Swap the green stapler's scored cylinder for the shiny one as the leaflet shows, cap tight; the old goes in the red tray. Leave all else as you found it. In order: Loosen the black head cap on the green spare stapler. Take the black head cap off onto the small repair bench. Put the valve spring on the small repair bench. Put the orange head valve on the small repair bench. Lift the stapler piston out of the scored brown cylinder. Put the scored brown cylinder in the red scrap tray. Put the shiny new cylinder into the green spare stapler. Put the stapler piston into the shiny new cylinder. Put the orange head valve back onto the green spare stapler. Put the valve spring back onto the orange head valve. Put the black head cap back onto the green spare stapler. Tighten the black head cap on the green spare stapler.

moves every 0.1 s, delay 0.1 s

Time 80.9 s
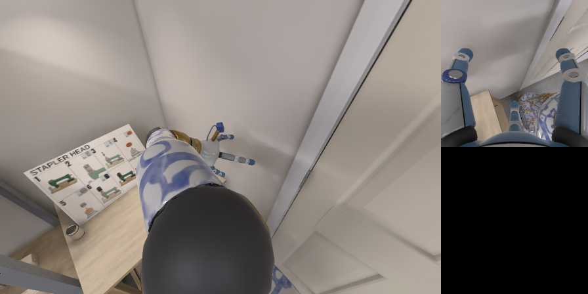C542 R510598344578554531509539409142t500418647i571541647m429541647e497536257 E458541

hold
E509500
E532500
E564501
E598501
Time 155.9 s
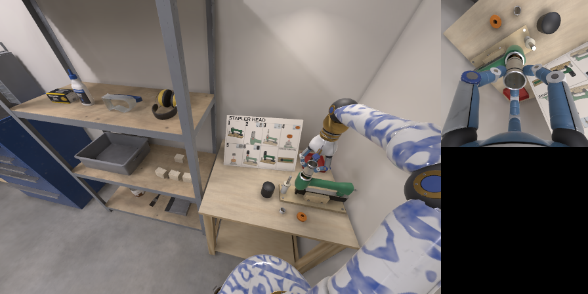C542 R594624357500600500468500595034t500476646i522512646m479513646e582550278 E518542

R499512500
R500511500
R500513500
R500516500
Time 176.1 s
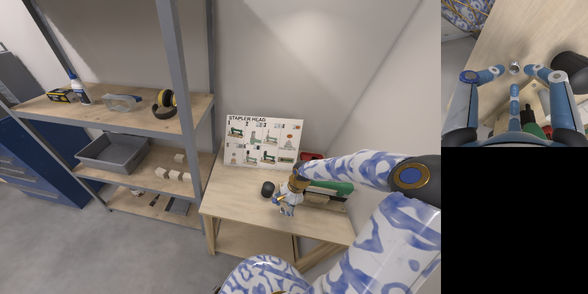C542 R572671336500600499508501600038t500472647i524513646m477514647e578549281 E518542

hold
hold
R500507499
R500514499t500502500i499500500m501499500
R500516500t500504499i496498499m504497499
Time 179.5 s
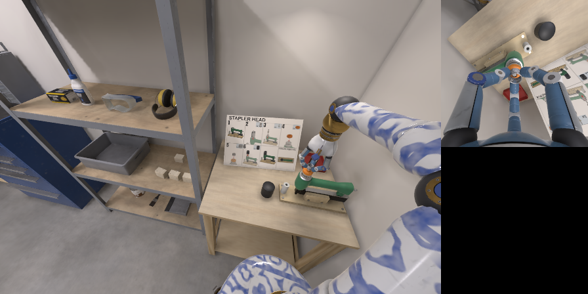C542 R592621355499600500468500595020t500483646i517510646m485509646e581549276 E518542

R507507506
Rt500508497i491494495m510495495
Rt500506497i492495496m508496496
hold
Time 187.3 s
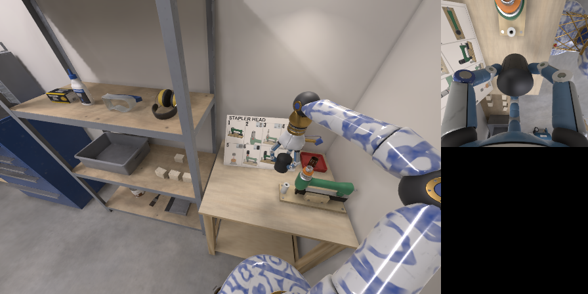C542 R567617360500600500444500417051t500468646i529517646m471517646e591559282 E518542

R526481497500470499500
R528485497500473499500
R530488497499476500500
R532492497499479500500
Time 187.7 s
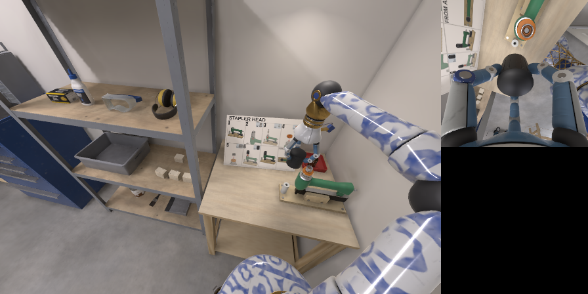C542 R578610359500600500482500402051t500468645i529517646m471517646e596561281 E518542

R532495497500485499500e512509496
R532498496500493499500
R527503497
R517510498
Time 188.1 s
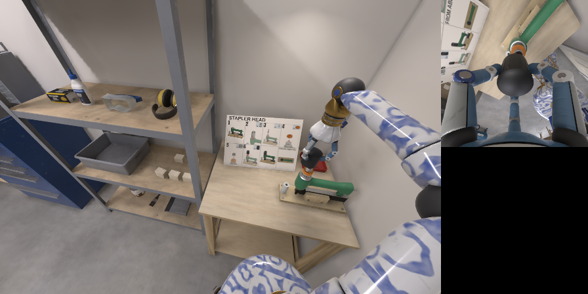C542 R591609358500600500496500400051t500468645i529517646m471517646e600564279 E518542

R508511499
R503506500
hold
hold
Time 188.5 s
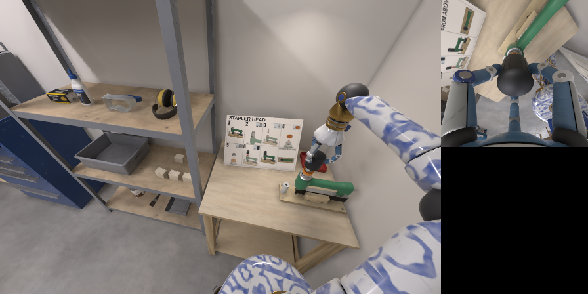C542 R594612357500600500495500400051t500468645i529517646m471517646e601565278 E518542

R500505500
R500512500
R500516500
R500518500
R499519500t500526489i464482480m535481480
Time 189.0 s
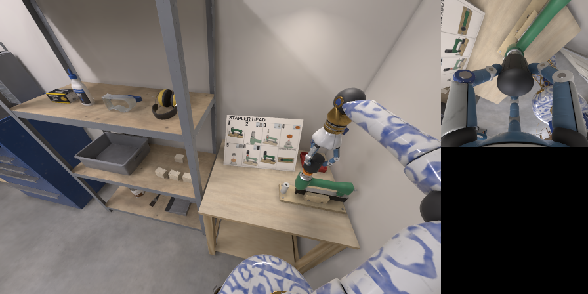C542 R594618357500600500495500400051t500468645i529517646m471517646e603567278 E518542

R500520500
R500518500
R500515499
R500512500
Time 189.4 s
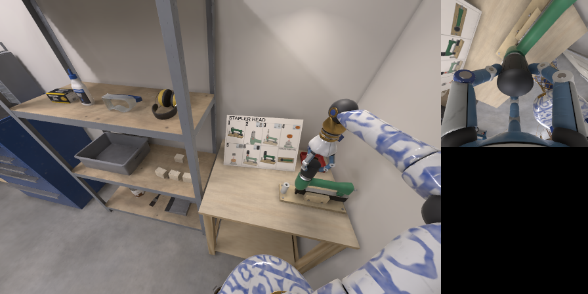C542 R594626357500600500495500400051t500468645i529518646m470517646e605569278 E518542

R500509500e505506500
hold
R500501500
hold
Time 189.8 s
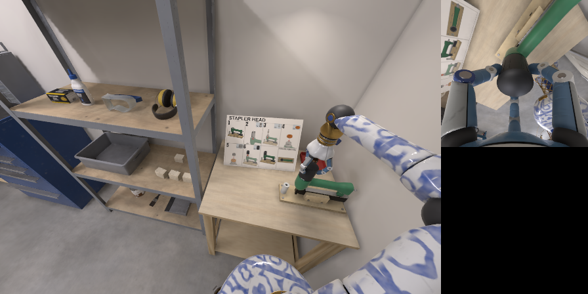C542 R594629357500600500495500400051t500468646i529518646m470517646e606571278 E518542

hold
R500501499500507500500
R500501499500518500500
R500501500500534500500
R500501500500547500500
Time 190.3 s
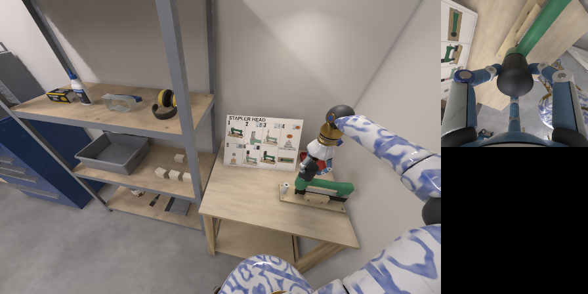C542 R594629357500600500477500403051t500468645i529517646m471517646e605568277 E518542

R500501500500554500500e490488498
R500501499500556500500
R500500500500556500500
R500500500500556500500
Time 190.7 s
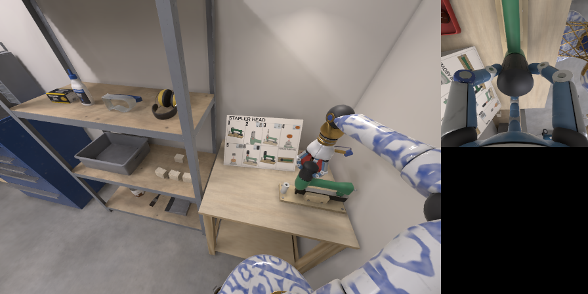C542 R594629357500600500415500447051t500468646i529517646m471517646e599562277 E518542

R500501500501556500500m536482481e487488499
R499500500501555500500
R499500500500555500500
R499500501500555500500
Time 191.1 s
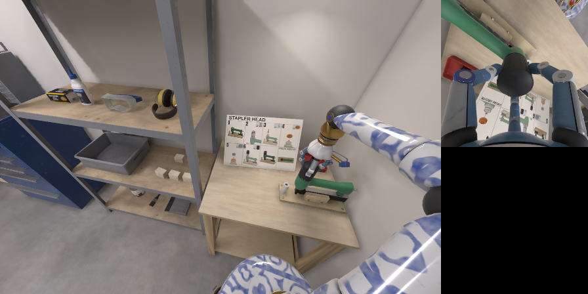C542 R594629357500600500404500526051t500468646i530517646m471518646e593557277 E518542

R499500501500555500500e487491502
R499500501500555500500
R500500501500556500500
R500500501501556500500
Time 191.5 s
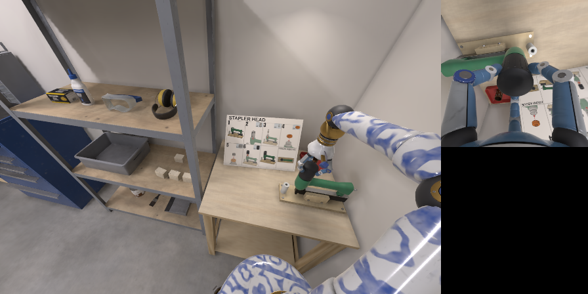C542 R594629357500600499453501588051t500468646i530517646m471518646e587553278 E518542

R500500501501555500500
R500500501500555500500e490495503
R500500502500556500500
R500500502500555500500
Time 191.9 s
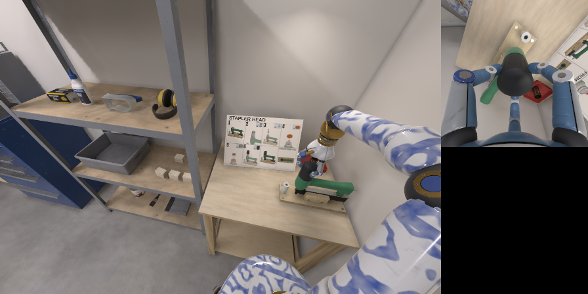C542 R594629357500600500523500597051t500468646i530517646m471518646e583551279 E518542

R500500501501555500500
R501500501501555500500
R501500501500555500500
R501500501500555500500e492498504
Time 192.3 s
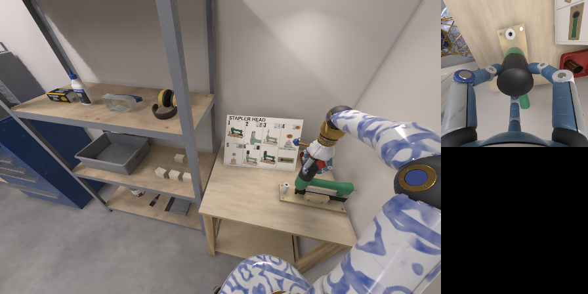C542 R594629357500600500591500541051t500468646i530517646m471517646e576548280 E518542

R501500501500556499500
R501500501500556500500
R501500501500555500500i463484480m535481481
R501500500500555500500
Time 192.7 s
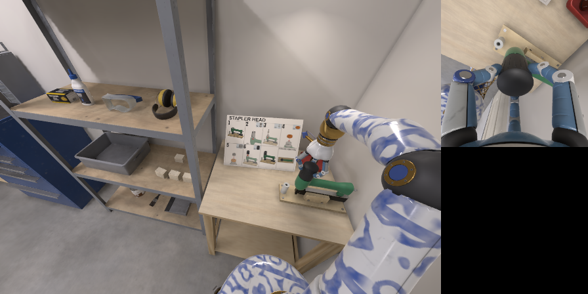C542 R593629357500600500592500461051t500468646i529517646m471518646e572547282 E518542

R501500500500555499500e493499502
R501500500500556499500
R501500499500556500500
R501500499500553500500
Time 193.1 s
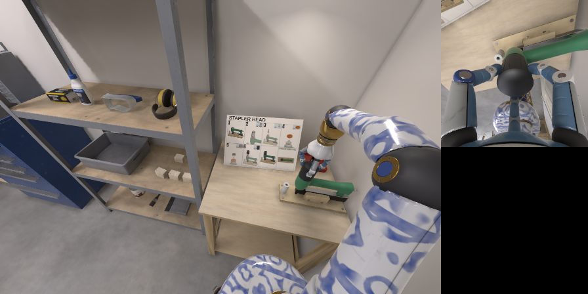C542 R594629358500600500534500406051t500468645i529518646m470517646e569547283 E518542

R500500499500540500500
R500501499500525500500
R500501499500512500500
hold
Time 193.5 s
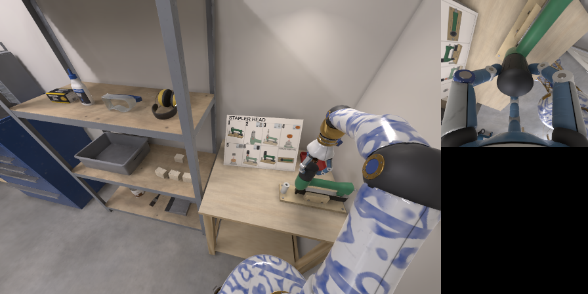C542 R594629357500600500483500401051t500468646i529518646m470517646e567547284 E518542

hold
Rt500520493i472486487m529486487
Rt500507498i490495497m510495497
Rt500499500i500500501m500500501
Rt500499500i501501500m499501500
Rt500499500i501501500m499501500
Rt500499500i501501500m499501500
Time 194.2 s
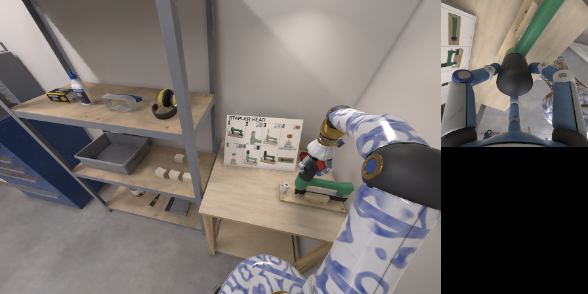C542 R594629357500600500481500402055t500465646i531518646m468518646e567546284 E518542

R500501500t500495500i504503500m496503500
Rt500493500i505503500m495504500
Rt500493500m496503500
Rt500497500m498501500
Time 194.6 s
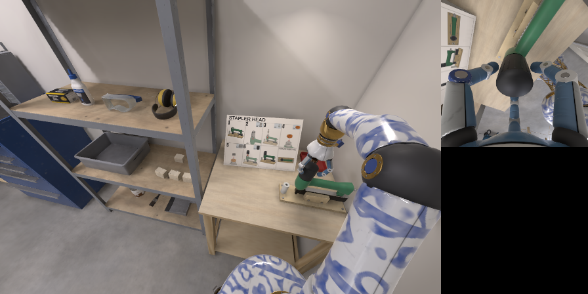C542 R594629357500600500482500402066t500459646i535521646m464521646e567547284 E518542

R500500500500499500500i501500500
R500500500500492500500
R500500500500483500500
R500499500500467500500
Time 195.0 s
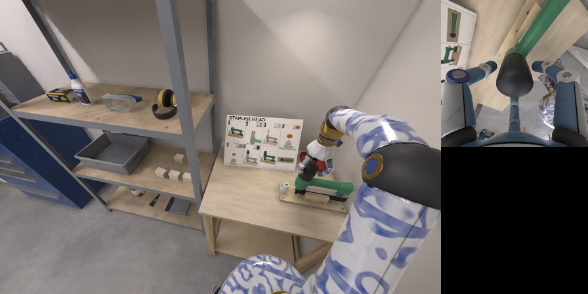C542 R594629357500600500494500400068t500458646i536521646m464521646e567547283 E518542

R500499500500453500500e509501496
R500500500500446500500
R500500500500444500500
R500500500500444500500
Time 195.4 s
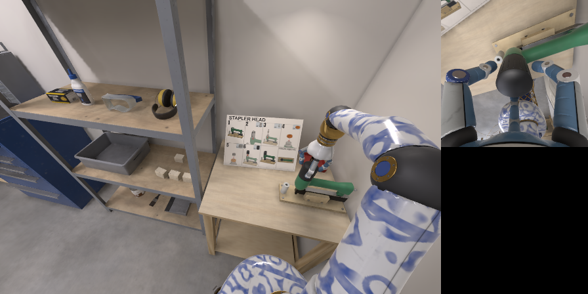C542 R594629357500600500563500423068t500458646i536521646m463521646e571547282 E518542

R500500499500445500500
R500500499500445500500e512502496
R500499500500445500500
R501499500500444500500
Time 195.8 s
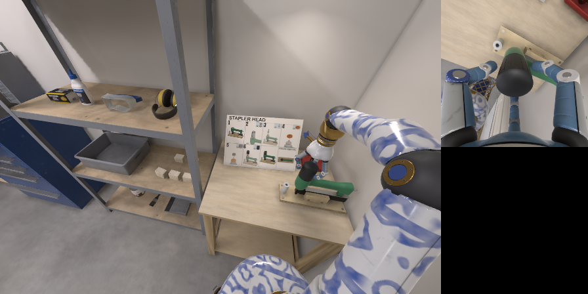C542 R594629357500600500600500493068t500458646i536521646m463521646e575548281 E518542

R500500500500445500500
R500500500500445500500
R500500500500445500500e514505497
R500500500499445500500
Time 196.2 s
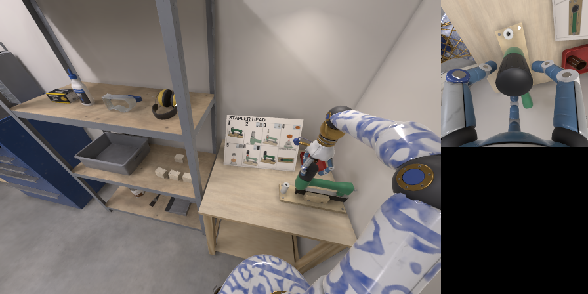C542 R594629357500600500573500569068t500458646i536521646m463521646e579549279 E518542

R500500500499445500500
R500500500500445500500
R500499500500445500500
R500500500500445500500e515508497
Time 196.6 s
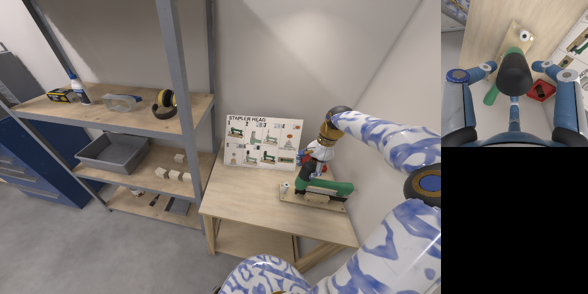C542 R594629357500600500500500600068t500458646i536521646m463521646e584551278 E518542

R500500501500444500500
R500500500500444500500
R500499500500445500500
R500500500499446500500e516511499
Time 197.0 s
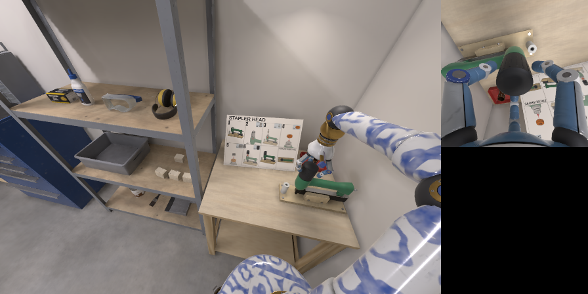C542 R594629357500600500427500568068t500458646i536521646m463521646e590555277 E518542

R500500500500445500500
R500500500500445500500
R499500500500445499500e515512499
R500500500500444499500
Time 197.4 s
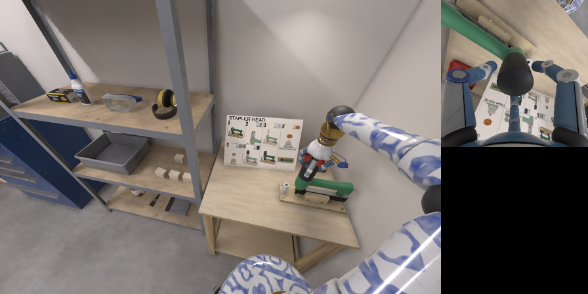C542 R594629357500600500400500493068t500458646i536521646m463521646e597560277 E518542

R501500500500445500500
R500500500500445500500
R500500500500445500500e513515501
R500500500500444500500
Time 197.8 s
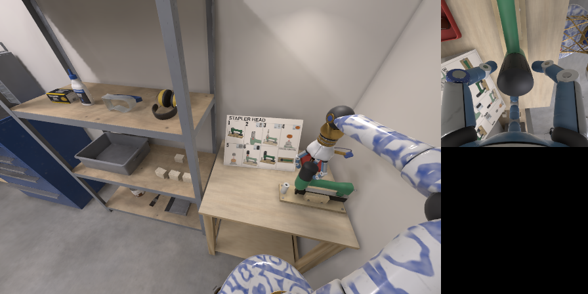C542 R594629357500600500437500422068t500458646i536521646m463521646e603566277 E518542

R500500499500447499500
R499500499500460499500e509511501
R500500500500475500500
R501500500500488500500
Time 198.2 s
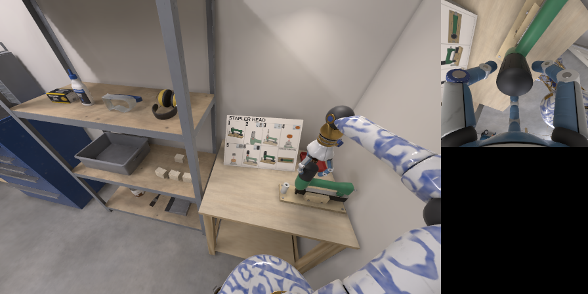C542 R594629357500600500489500401068t500458646i536521646m463521646e606570277 E518542

R500500500
R499500500500500500500
Rt500502500i498499500m502499500
Rt500508500i493496500m507496500
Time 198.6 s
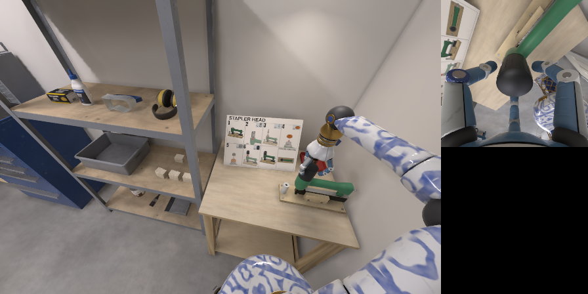C542 R594630357500600500496500400067t500458646i536521646m464521646e607571277 E518542

Rt500511500i490494500m510494500
Rt500502500i497498500m504498500
Rt500510497i486492495m514492495
Rt500520492i474485487m527485487
R500500500500501500500t500528488i466480480m535480480
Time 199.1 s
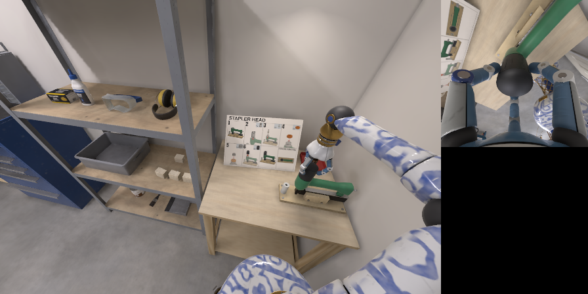C542 R594630357500600500496500400053t500466646i530517646m470517646e607571277 E518542

R500500500500508500500i467481482m534480481
R500500500500517500500
R500499500500533500500t500526490m533480482
R500499500500547500500
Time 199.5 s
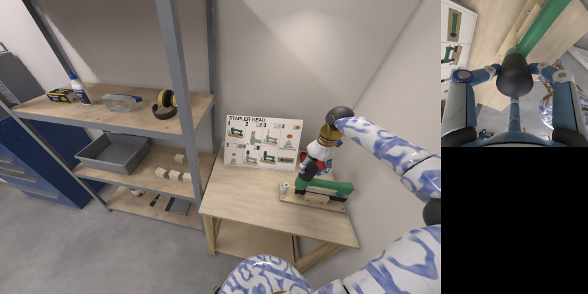C542 R594630357500600500478500403051t500467645i529516645m471518645e605568277 E518542

R500500500500554500500e489488499
R500500500500555500500
R500499500500555500500
R500499500500555500500
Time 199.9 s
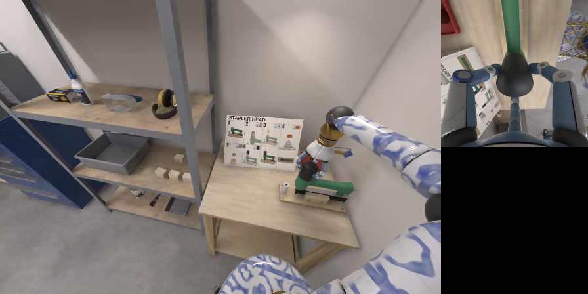C542 R594630357500600500421500439051t500467645i529516645m471518645e601564277 E518542

R500499500500556501500e488488500
R500499501500555501500
R500499501500555500500i466483482m532479482
R500499500500555500500
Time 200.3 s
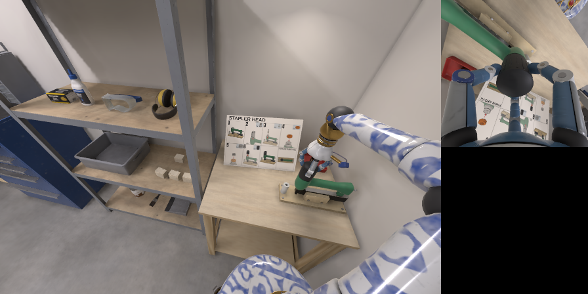C542 R594630357500600500401500517051t500467645i530516645m472518646e595559277 E518542

R500499500500556500500e487491501
R500499501500555500500
R500499501501555500500
R500499501501555500500
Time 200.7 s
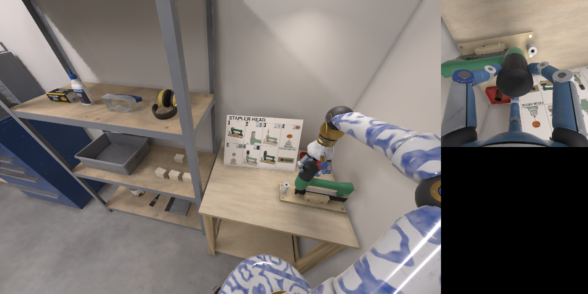C542 R594630357500600499453501589051t500467645i529516645m471517646e587553278 E518542

R500499501500555500500
R500499501500555500500e489495502
R500499500501556500500
R501499500501556500500
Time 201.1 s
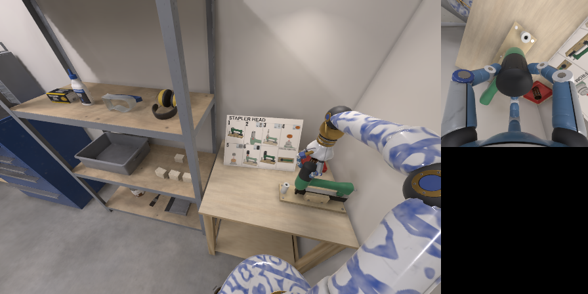C542 R593630357500600499533501594051t500466645i529516645m471517646e582550279 E518542

R501499500500555500500t500526489m532479482
R501499500500555500500
R500499500500555499500e490496502
R500499500500555499500
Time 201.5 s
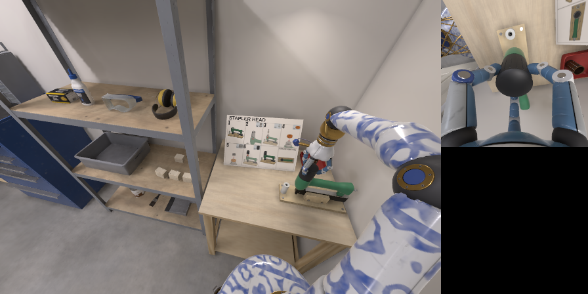C542 R594630357500600499592501540051t500466645i528516645m470516646e577549280 E518542

R500499500501555500500
R500499500501556499500
R500499500500556499500
R500499500500555500500
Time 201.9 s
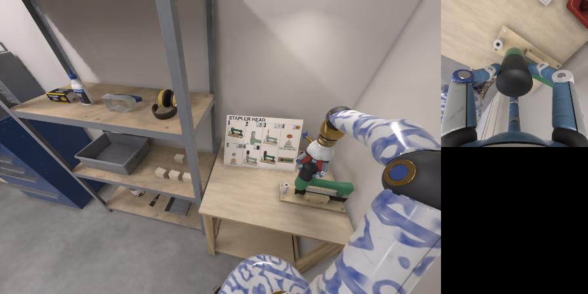C542 R594630357500600500595500470051t500466645i528517645m470516646e573548281 E518542

R500499499500555500500e494499502
R500499499500555499500
R500499500500555499500
R500499500500553500500
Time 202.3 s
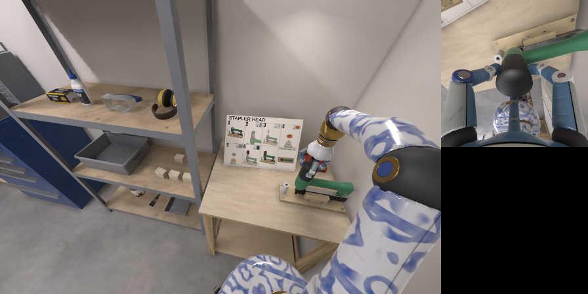C542 R594630357500600500544500410051t500467645i528517645m470516646e570547282 E518542

R500499500500541500500
R499500500500526499500
R499500500500512499500
hold
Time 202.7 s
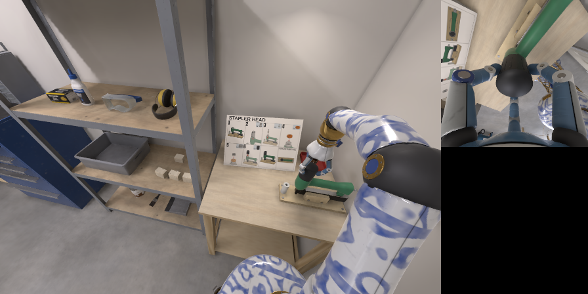C542 R594630357500600500483500402051t500467645i528517645m470516646e567546284 E518542

hold
R500500500500500500500t500520493i475486489m526484488
Rt500507498i491495497m509494497
Rt500499500i501500500m500500501
Rt500499500i501501500m499500500
Rt500498500i501501500m499501500
Rt500498500i501501500m498501500
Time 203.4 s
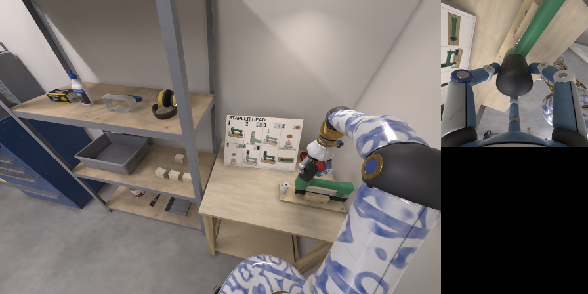C542 R594630357500600500482500402056t500464646i531518646m468518646e567546283 E518542

Rt500495500i504502500m496502500
Rt500495500i506503500m496503500
Rt500496501i505502501
hold
R500499500500499500500
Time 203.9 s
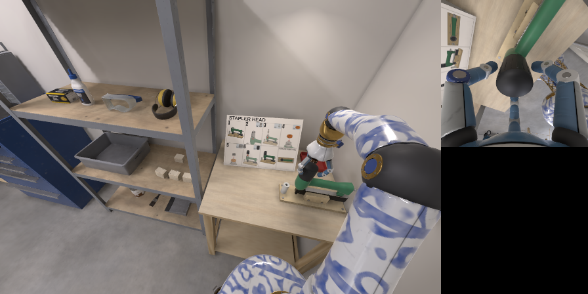C542 R594630357500600500482500402067t500459646i536521646m464521646e567546284 E518542

R500499500500492500500
R500500500499483500500
R500500500499467500500
R500500500500453500500e510501496
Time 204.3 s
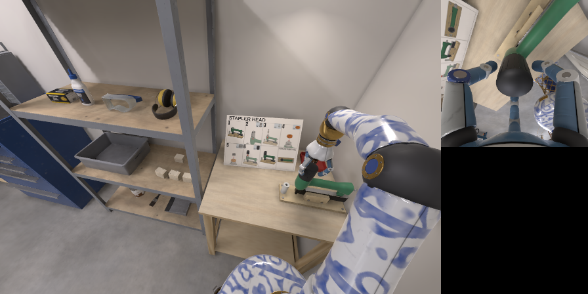C542 R594630357500600500508499400068t500458647i537521647m464521646e568547283 E518542

R500500500500446500500
R500500500500445500500
R500499500500445500500
R500499500500445501500
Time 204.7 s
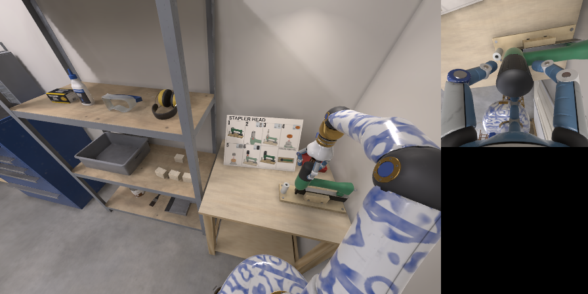C542 R594630357501600500571499429068t500458647i537521647m464521646e571547282 E518542

R500500500500445501500
R500500500500445500500e512503496
R500500499500445500500
R501500500500445500500
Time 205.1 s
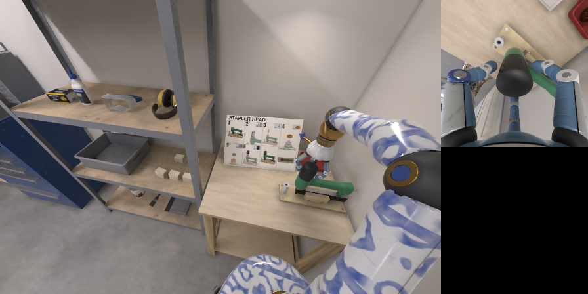C542 R594630357500600500599500513068t500458647i537521647m464521646e576548280 E518542

R500500500500445500500
R500499500500446500500e513504497
R500499500500446500500
R501500500500445500500
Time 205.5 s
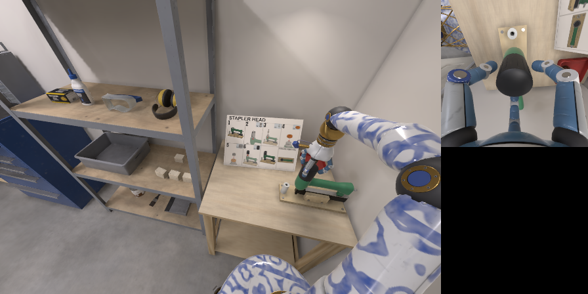C542 R594630357500600500559500581068t500458647i537521647m464521646e581550279 E518542

R500500500499445500500
R500500500499445500500e514507498
R500500500500445500500
R500500500500446500500
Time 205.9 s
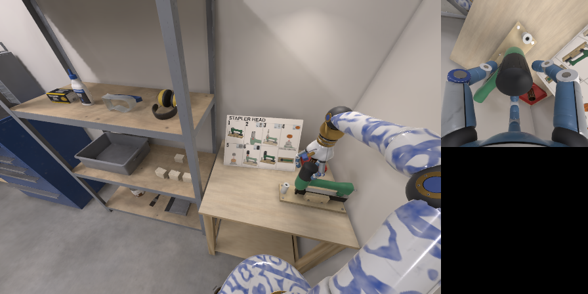C542 R594630357500600500481500598068t500458647i537521647m464521646e586552278 E518542

R499500500500445500500e514509497
R500500500500445500500
R501500500500445500500
R500499500500445500500e515511498
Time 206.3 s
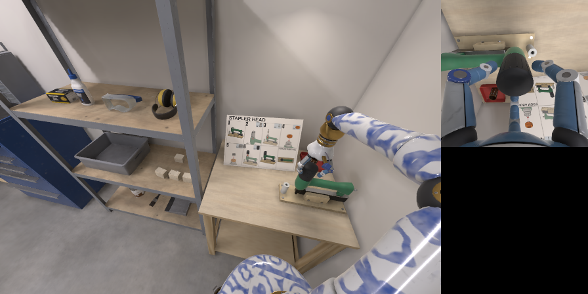C542 R594630357500600500416500554068t500458647i537521647m464521646e592556277 E518542

R499500500500445500500
R500500500500445500500
R500500500500445499500e515513500
R500500500500446499500
